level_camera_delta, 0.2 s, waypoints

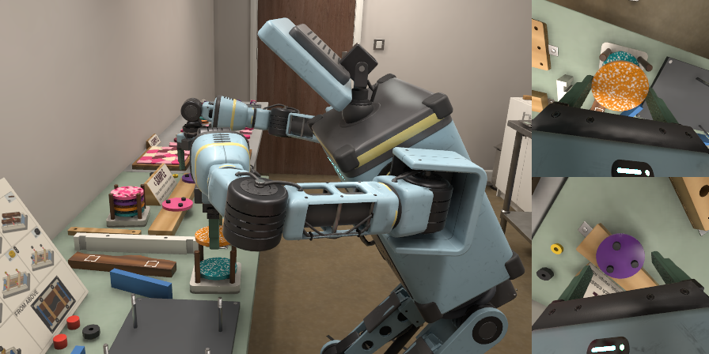R -238 538 1681, 1 100 1, 84 -1 -53, 104. L -104 485 1040, 0 100 0, 2 0 -100, 91. Base. Camera 604, 0 32 95, 100 -2 0

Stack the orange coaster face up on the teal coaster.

R500514500 L501509499500500500490 B500500500
